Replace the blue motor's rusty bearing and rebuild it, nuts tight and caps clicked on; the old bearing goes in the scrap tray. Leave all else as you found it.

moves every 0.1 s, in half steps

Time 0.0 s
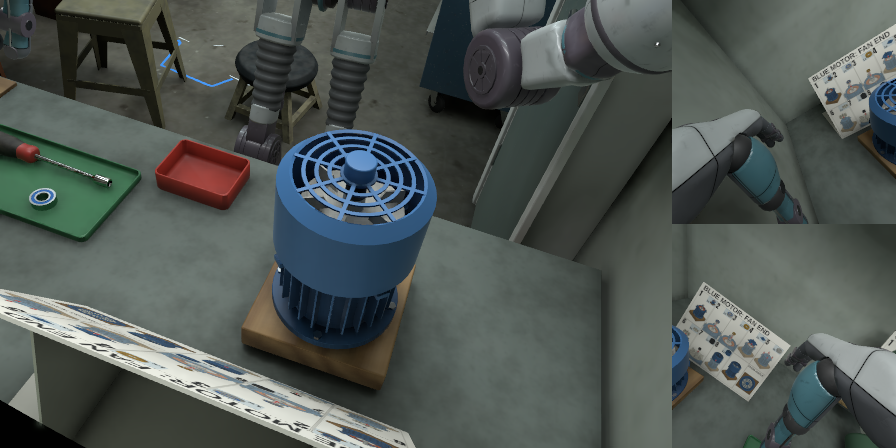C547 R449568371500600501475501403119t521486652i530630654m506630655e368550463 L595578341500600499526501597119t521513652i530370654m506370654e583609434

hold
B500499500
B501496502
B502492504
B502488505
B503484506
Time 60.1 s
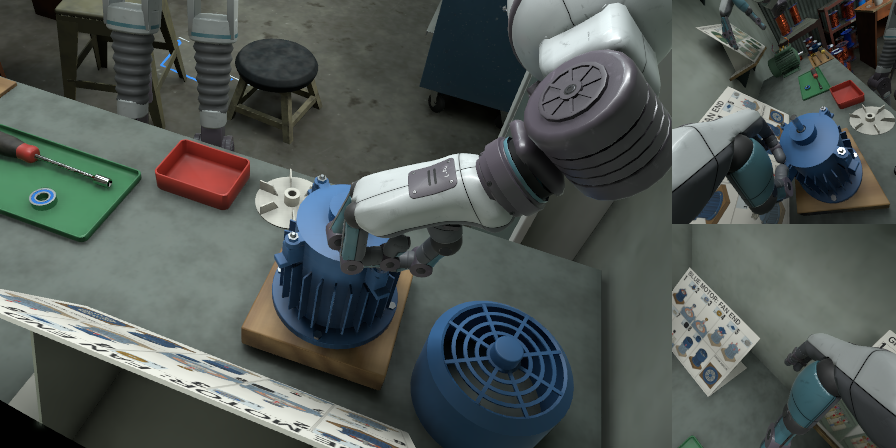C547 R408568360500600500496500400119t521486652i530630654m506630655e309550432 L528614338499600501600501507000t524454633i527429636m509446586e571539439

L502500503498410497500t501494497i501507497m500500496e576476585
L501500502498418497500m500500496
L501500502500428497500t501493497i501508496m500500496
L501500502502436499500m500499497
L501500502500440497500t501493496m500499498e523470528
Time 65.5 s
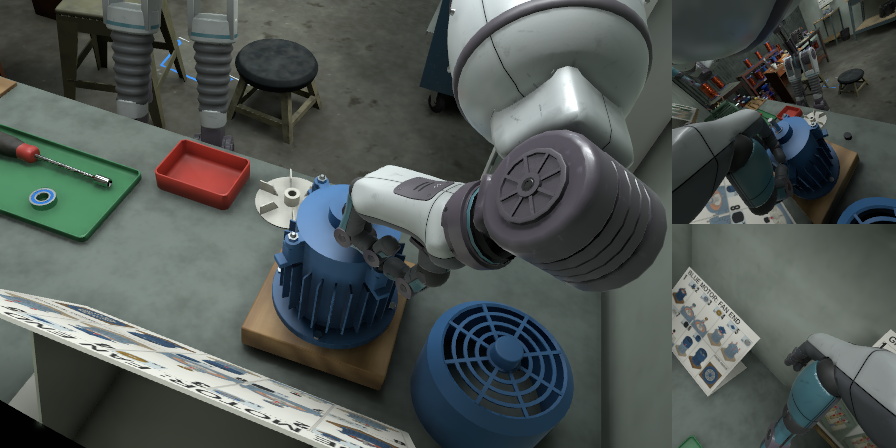C547 R408568360500600501496501400119t521486652i530630654m506630655e309550432 L528614339494600506570508429000t524455633i527429635m509447590e545542420

Lt501493497m500500496
Lm500500496
L502502499500498500500m500500496
L502502499500490500500m500500496
L502502499499470498500
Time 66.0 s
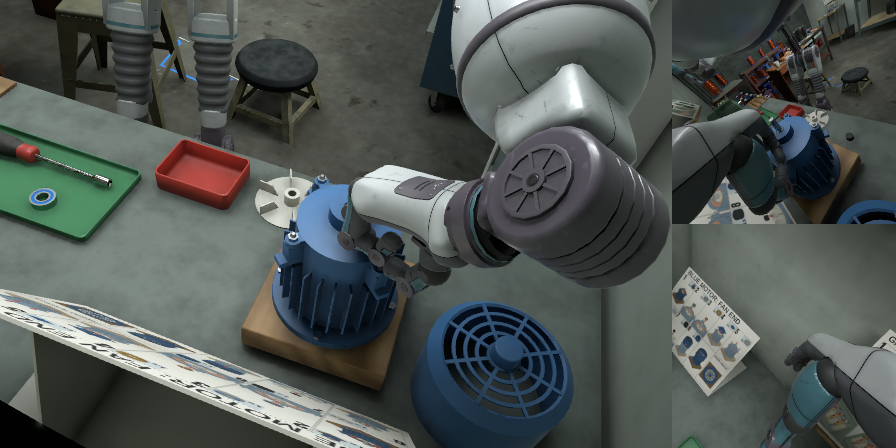C547 R408568360500600501496501400119t521486652i530630654m506630655e309550432 L528614339495600506574508433000t524454633i527429635m509446584e547542420

L502502499498434497500m500500496e583500556
L504502499498406497500
L506502501498392497500e623494609
L504502502496392495500m500499498
L504500502496404495500
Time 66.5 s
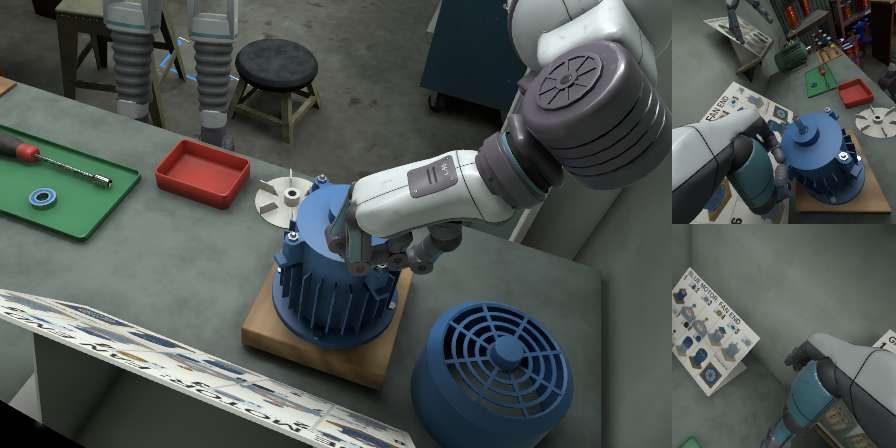C547 R408568360500600501496501400119t521486652i530630654m506630655e309550432 L528614338499600501599501514000t524454633i527429636m509446580e573540442

L502500503498414497500e569476579
L501500502500420497500i502508496m500498499
L501500502502430499500
L502500503502436499500
L502500503500438497500
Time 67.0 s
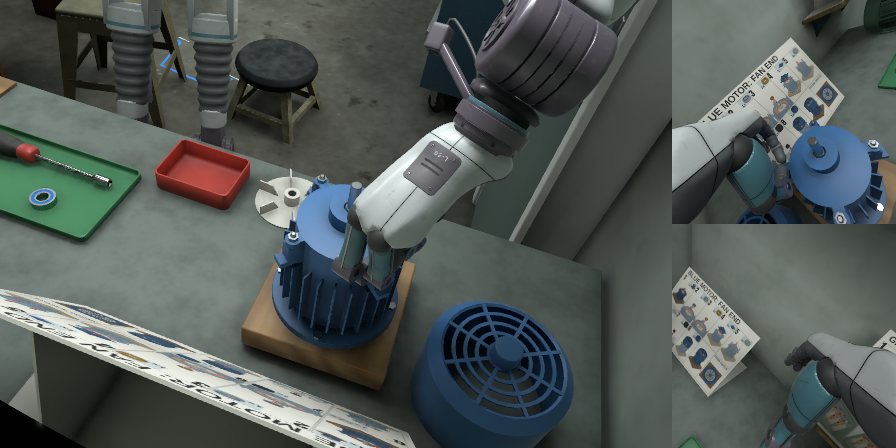C547 R408568360500600501496501400119t521486652i530630654m506630655e309550432 L529613338502600503568496573000t524454633i528429636m509444578e585534456

L501500504500440497500e515472521
L501500504502440499500
L500500503503440498500e506498508
L500500503503448498500
L500500503502458499500
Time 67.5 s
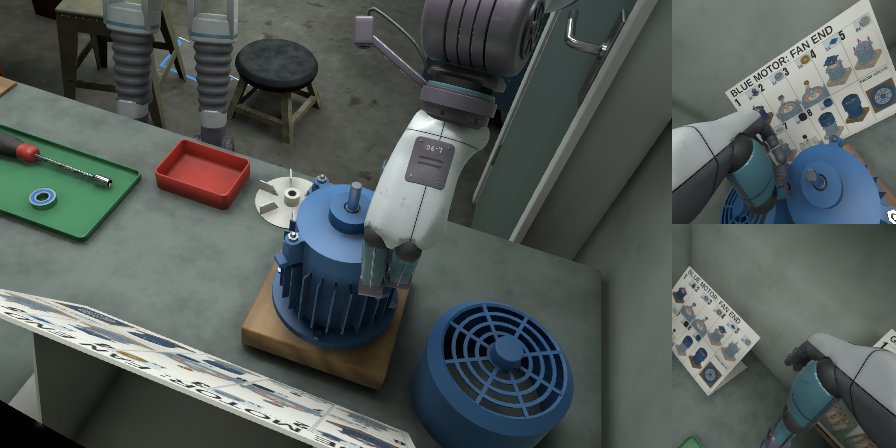C547 R408568360500600501496501400119t521486652i530630654m506630655e309551432 L529613339501600507523493597000t524454633i528429636m509444578e587531459

L500500503500474500500
hold
hold
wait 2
Lt501496498i500505498
L500502503t500499500i500501500
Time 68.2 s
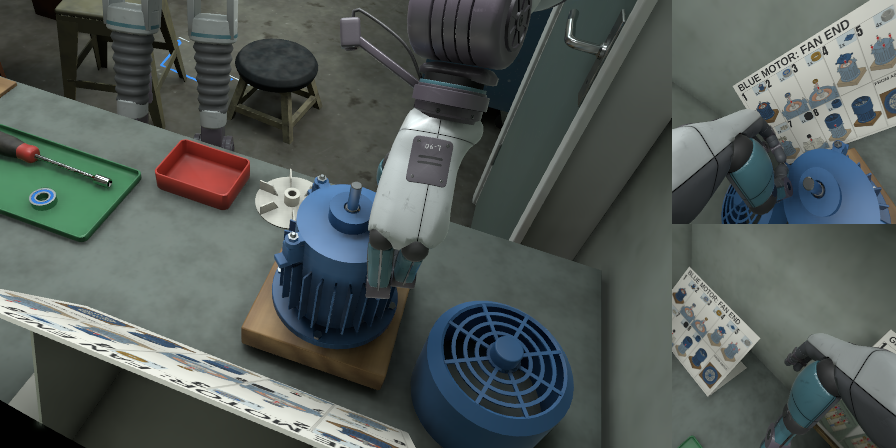C547 R408568360500600501496501400119t521486652i530630654m506630655e309550432 L529613339501600507516493599000t524454633i528429636m509444578e587531459

L500502503500506500500t500501500i500499500
L500502503500516500500
L498500501497534500500t500502500i500499500
L500496500497552502500t500502500i500499500
L502492499497560502500t500502500i500497500
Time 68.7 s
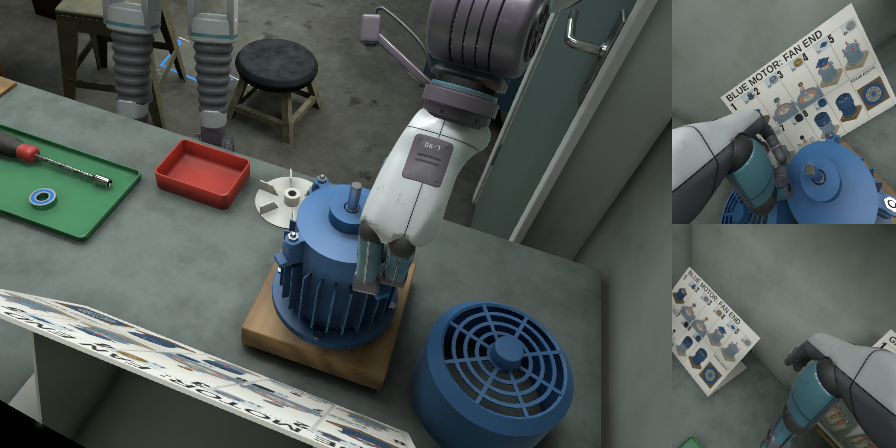C547 R408568360500600501496501400119t521486652i530630654m506630655e309550432 L529613339502600505539495592000t524455633i528427636m509444578e587531459

L500494497497562502500t500502500
L499498498496560505500m500501503
L499502498497560507500i499500499m500502508
L500502497499562506500m500502509
L500500497499568506500m500501509
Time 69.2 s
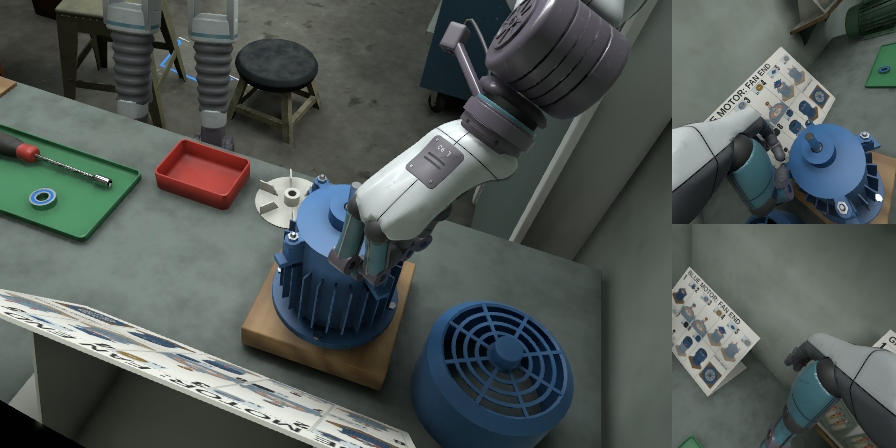C547 R408568360500600501496501400119t521486652i530630654m506630655e309550432 L529612339501600500583499556001t524457633i527425635m509446585e584537455

L499500498499578506500m500500506
L499502498500586507500m500499504
L499502498501596509500m500499503e416518408
L498502497503604508500
L495500496504600505500
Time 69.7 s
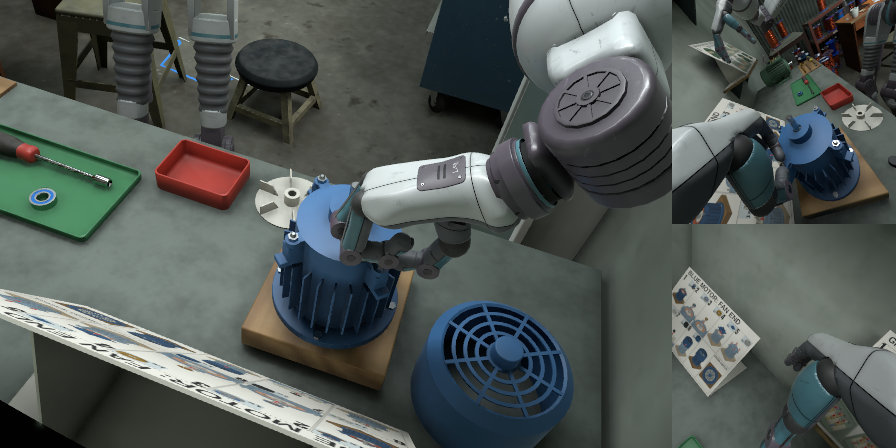C547 R408567360500600500496500400119t521486652i530630654m506630655e309550432 L529612338493600499597506476002t524457633i527425635m509445593e566543436

L493506500506588501500
L496504501506566498500e410490429
L497502500505546496500
L501500502502526496500
L501500502
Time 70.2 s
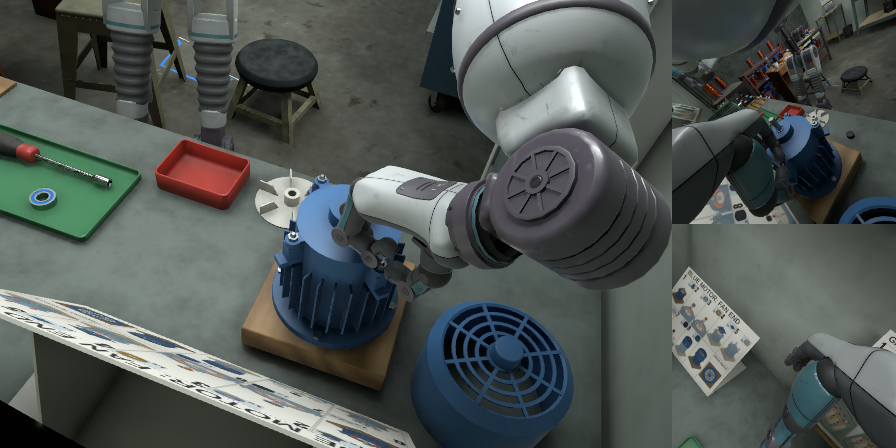C547 R408568360500600501496501400119t521486652i530630654m506630655e309550432 L528614338493600505570509429001t524457633i527426635m509445593e546542420

hold
hold
L501502502502500499500i500500501
hold
hold
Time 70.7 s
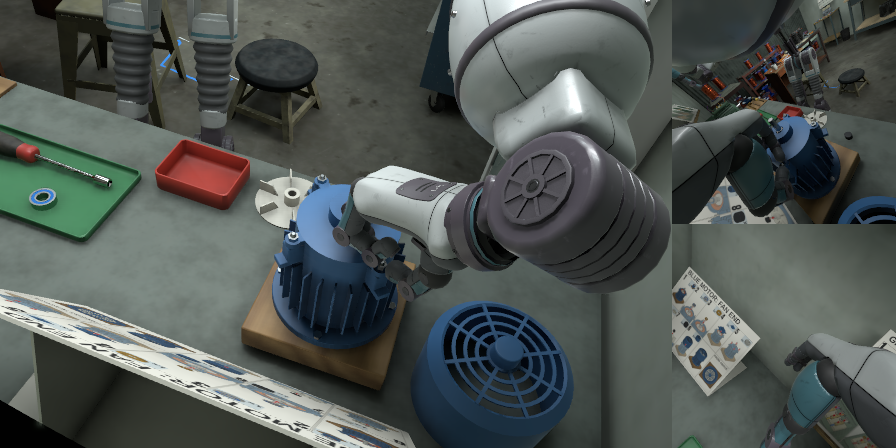C547 R408568360500600501496501400119t521486652i530630654m506630655e309550432 L528614338493600506569509429001t524457633i527426635m509445593e545543420

Li500499500
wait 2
Lt500497500i500503500
Lt500495500i500504500
L501502502499500498500i500505500
Lt500496500i500499500
Lt500500499i500501499
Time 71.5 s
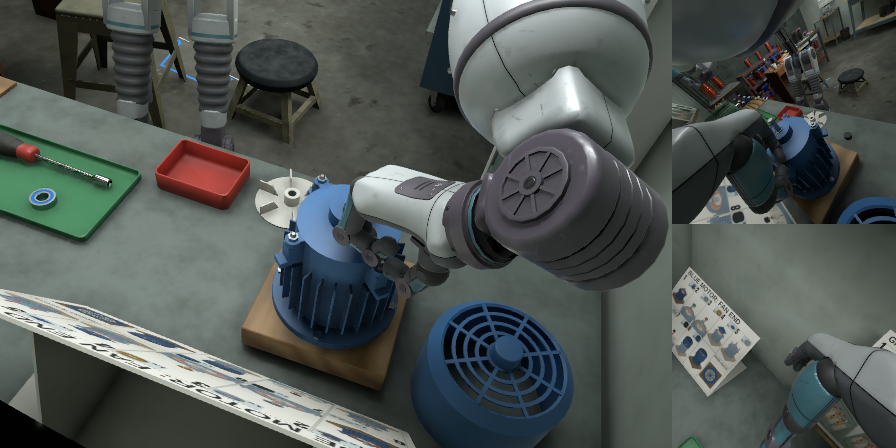C547 R408568360500600501496501400119t521486652i530630654m506630655e309550432 L528614339494600506570508429000t523454634i527428636m509445593e546542420

Lt501497498i501504498m500501497
Lt502494496i502508496m500501496
hold
Lt501493496i501508496m500500496
Lm500500496
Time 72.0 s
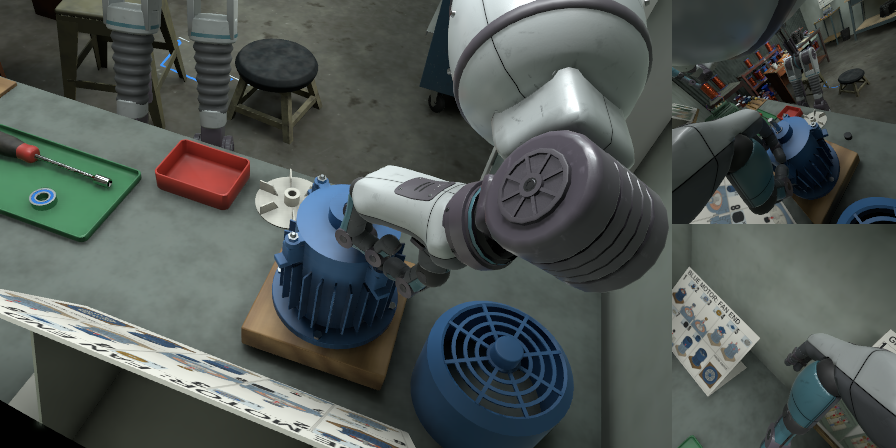C547 R408568360500600501496501400119t521486652i530630654m506630655e309550432 L528614339494600506570509429000t524454633i527429635m509446588e546542420

L500500500500498500500m500500496
L502500499500492500500m500500496
L502500499499470498500t501495498i501506498m500500496
L502502499498434497500t501496498i501505498m500500496
L504502499496406495500t501495498i501506498m500500496e615502592
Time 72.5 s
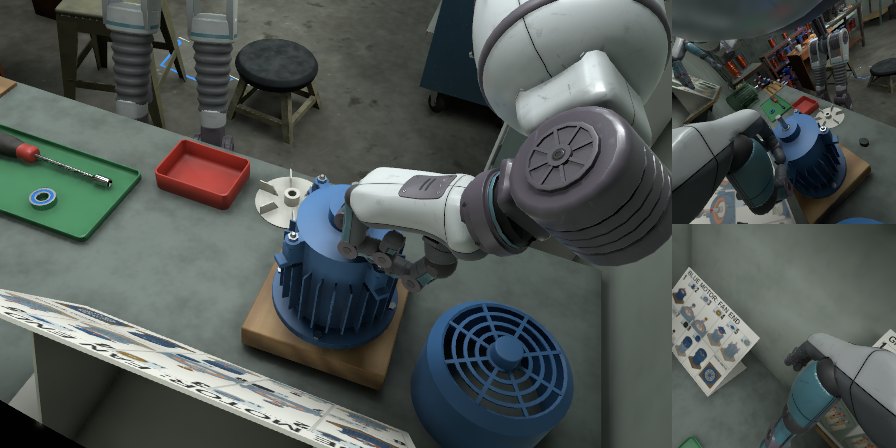C547 R408568360500600501496501400119t521486652i530630654m506630655e309550432 L528614338495600504590506456000t524454633i527429635m509446581e554544426

L506500501496392495500t501494498i501506497m500499497
L504500502496392495500t501493497i501508496
L503500500496402495500m500498499e591482599
L501500502498410497500e570466580
L501500502500418497500
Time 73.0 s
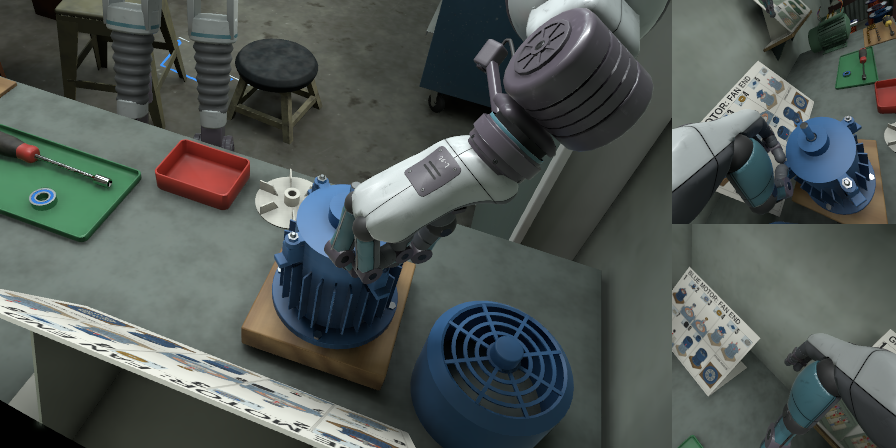C547 R408568360500600501496501400119t521486652i530630654m506630655e309550432 L529614338501600501589498545000t524454633i527429636m509444579e580539450

L501500502500430497500
L501500502500438497500e527472535
L501500502500440497500
L501500502502438499500
L501500502502438499500
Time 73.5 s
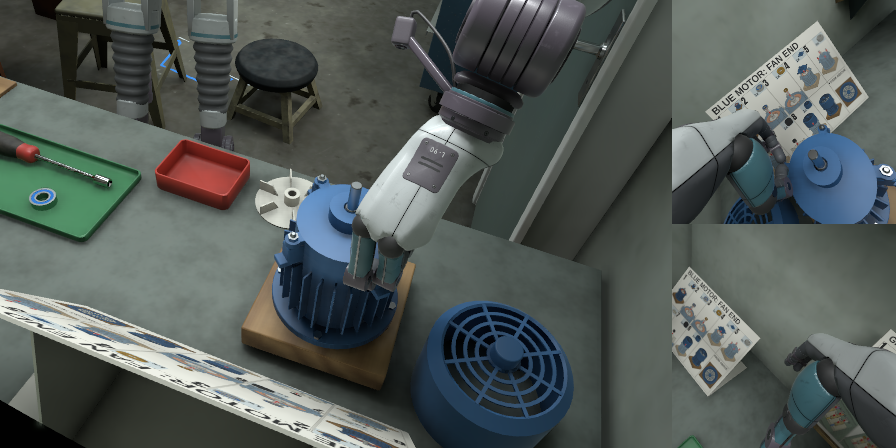C547 R408568360500600501496501400119t521486652i530630654m506630655e309550432 L529613339502600505549495587000t524454633i527429636m509444579e586532458

L500500503502442499500e507500510
L500500503502450499500e503516508
L500500503502458499500
L500500503500476497500
hold
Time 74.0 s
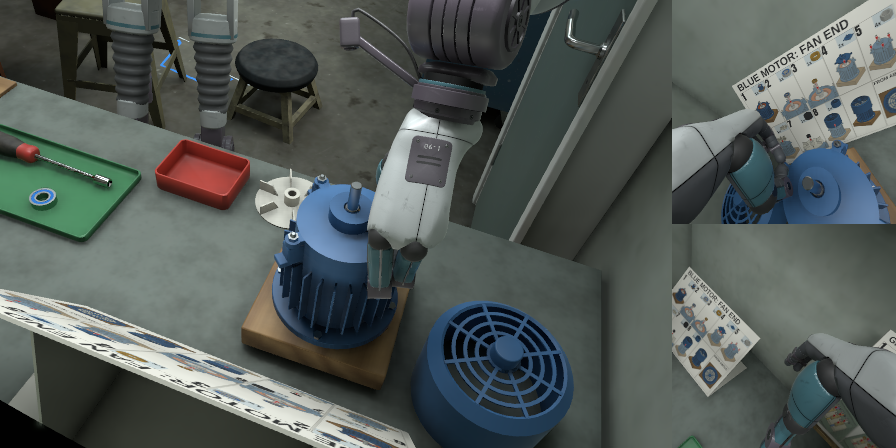C547 R408568360500600501496501400119t521486652i530630654m506630655e309550432 L529613339501600507516493599000t524454633i527429636m509444579e587533459

L501500502500498500500
hold
Lt501495497i502507496
Lt500498499i500503499
Lt500501500i500499500
